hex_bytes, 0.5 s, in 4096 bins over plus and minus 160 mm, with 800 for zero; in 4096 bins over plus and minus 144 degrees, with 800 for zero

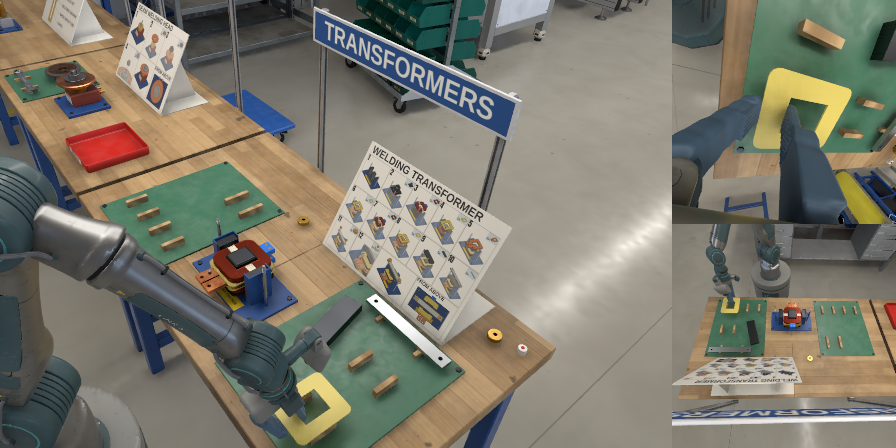R -36 878 525, 23 96 19, 74 -29 60, 29. Base. Camera 929, 3 63 77, 100 -4 0

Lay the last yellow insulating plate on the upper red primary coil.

9488BE6B0800800800FEB800800800
